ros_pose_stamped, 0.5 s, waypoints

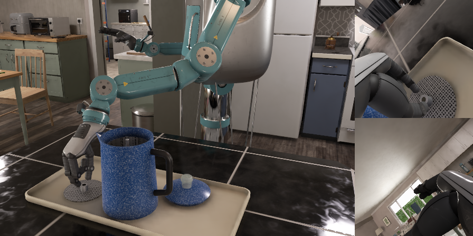R 421 -305 308, 77 62 14, 54 -76 35, 96, tips 15 -12 123, 21 106 124, 4 106 125. L 510 520 41, -6 4 -100, -60 -80 0, 10, tips 15 -29 123, 16 -65 125, 7 -43 73. Base. Camera 427 1252 448, -19 -92 -34, -98 20 0
right_pose: {position: {x: 0.4210, y: -0.3050, z: 0.3076}, orientation: {x: -0.570, y: -0.327, z: -0.745, w: 0.116}}
right_gripper: {position: 0.0960}
right_thumb: {thumb_x: 0.0150, thumb_y: -0.0120, thumb_z: 0.1231}
right_index: {index_x: 0.0212, index_y: 0.1056, index_z: 0.1243}
right_middle: {middle_x: 0.0040, middle_y: 0.1063, middle_z: 0.1253}
left_pose: {position: {x: 0.5100, y: 0.5205, z: 0.0411}, orientation: {x: -0.948, y: 0.316, z: 0.034, w: 0.012}}
left_gripper: {position: 0.0098}
left_thumb: {thumb_x: 0.0155, thumb_y: -0.0293, thumb_z: 0.1234}
left_index: {index_x: 0.0157, index_y: -0.0650, index_z: 0.1245}
left_middle: {middle_x: 0.0067, middle_y: -0.0432, middle_z: 0.0726}
base: {forward: 0.0000, left: 0.0000, turn_left: 0.000}

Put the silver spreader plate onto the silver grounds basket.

left_pose: {position: {x: 0.5091, y: 0.5213, z: 0.0249}, orientation: {x: -0.948, y: 0.316, z: 0.034, w: 0.012}}
left_gripper: {position: 0.0165}
left_thumb: {thumb_x: 0.0154, thumb_y: -0.0245, thumb_z: 0.1243}
left_index: {index_x: 0.0157, index_y: -0.0692, index_z: 0.1254}
left_middle: {middle_x: 0.0066, middle_y: -0.0432, middle_z: 0.0742}
